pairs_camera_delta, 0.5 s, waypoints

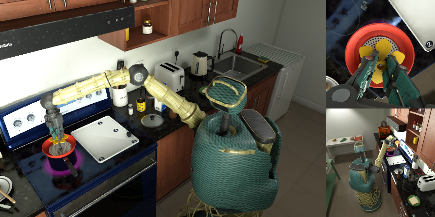R -598 154 1560, -2 82 57, 96 18 -22, 21. Base. Camera 1224, 2 -82 -57

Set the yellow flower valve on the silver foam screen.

position x=-2 y=+22 z=+3 rotation rx=-0.3 ry=-0.1 rz=+0.1 grip=-20 | base forward=+0 left=+0 turn_left=+0.0
